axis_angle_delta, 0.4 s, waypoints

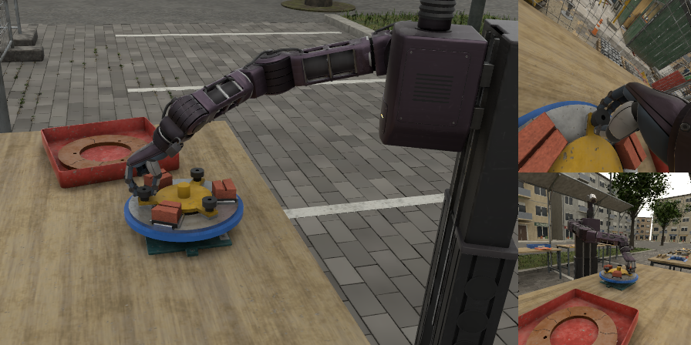R 605 110 108, 0 -1 -100, 100 1 0, 21, tips 9 21 104, 21 55 105, 4 55 105, -9 36 47, -18 35 43. Base. Camera 200 1108 651, 14 -90 -42, -98 -17 4

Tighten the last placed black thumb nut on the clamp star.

position: 0.2 0.1 0.1; rotation: 0.00 0.00 -1.00 28.3; gripper: 0.6; thumb: 1.1 3.5 -1.6; index: -0.4 -1.9 -0.8; middle: 0.0 -1.6 -0.8; ring: 0.0 -0.1 0.0; little: 0.0 0.0 0.0
base: 0.0 0.0 0.0
